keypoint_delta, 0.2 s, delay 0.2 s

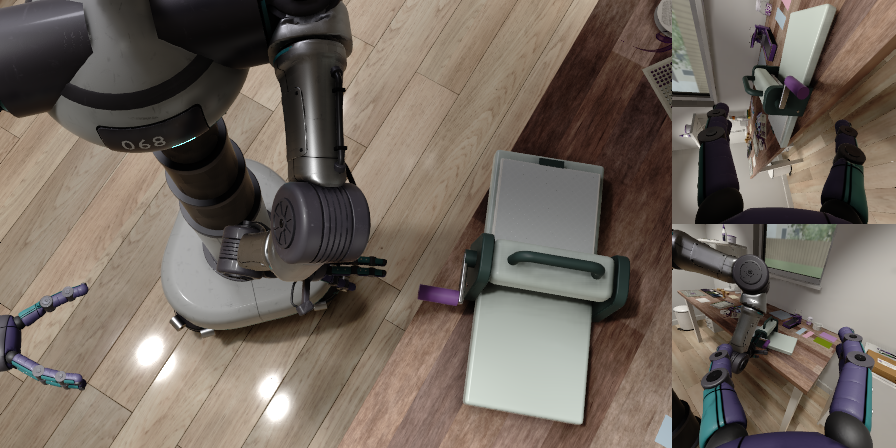R -266 741 92, 99 7 12, 13 -24 -96, 83, tips 0 -50 96, 8 49 97, -8 49 97. L 32 992 202, 92 38 -11, -39 92 -8, 83, tips 0 50 96, 8 -50 97, -8 -49 97. Camera 1153, -1 96 27, 100 1 0

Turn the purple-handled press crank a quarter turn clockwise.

done
